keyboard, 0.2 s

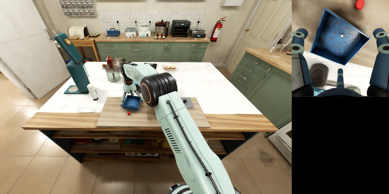R -113 558 594, 1 100 -1, -98 1 20, 142, tips 0 -86 145, 75 43 144, -75 43 144. Base. Camera 629, 0 67 74, 100 0 0

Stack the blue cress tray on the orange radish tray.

> f17 thumb 0 2 1 index -2 -1 1 middle 2 -2 1
